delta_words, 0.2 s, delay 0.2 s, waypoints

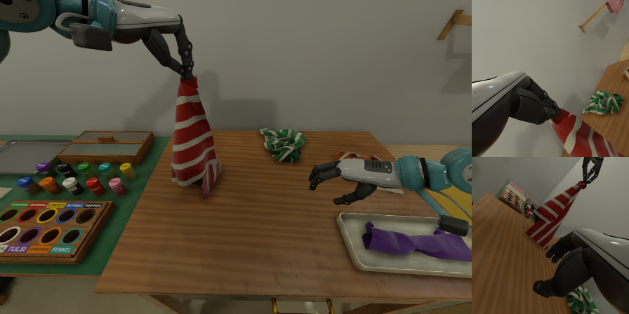R 216 340 250, -30 94 17, -82 -34 45, 49, tips 15 15 124, 21 79 126, 4 79 125. L -95 105 362, 27 89 38, -52 47 -72, 0, tips 12 -46 123, 21 -43 123, 5 -53 126. Base. Head 0 42. Camera 1307, 0 67 74, 100 0 0

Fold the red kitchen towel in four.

R left 2 down 3 away 1 tipnear 4 cw 4 tipleft 2t500500500i500500500m500499500 L right 2 up 14 near 2 ccw 1t507473486i497516492m500512494 B500500500 E500502
